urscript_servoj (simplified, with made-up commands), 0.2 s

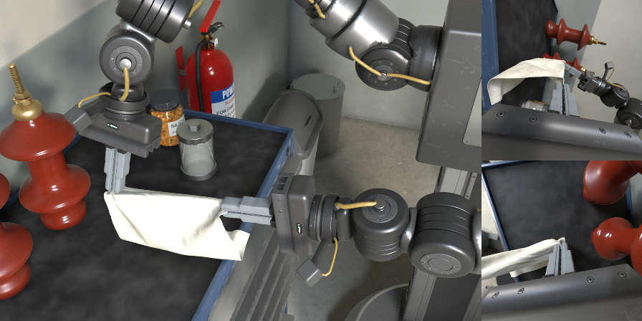R joints -11 129 0 101 -57 21 -64, 456 -611 147, 25 -15 -96, 0 -99 16, 2. L joints 80 -21 -85 68 -11 -3 -12, 452 -418 150, 3 -99 -12, 0 -12 99, 2. Torso joints 706. Camera 934 -201 656, -72 -30 -62, -35 93 -4
right: servoj([-0.1855, 2.2579, -0.0057, 1.7601, -0.9972, 0.3668, -1.1220])
right: rq_move(250)
left: servoj([1.3953, -0.3626, -1.4864, 1.1922, -0.1916, -0.0443, -0.2035])
left: rq_move(250)
set_torso([0.706])

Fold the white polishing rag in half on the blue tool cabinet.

right: servoj([-0.3117, 2.2525, 0.0424, 1.7115, -0.9373, 0.3337, -1.1030])
right: rq_move(254)
left: servoj([1.3624, -0.3761, -1.5101, 1.0816, -0.1676, 0.0469, -0.2450])
left: rq_move(255)
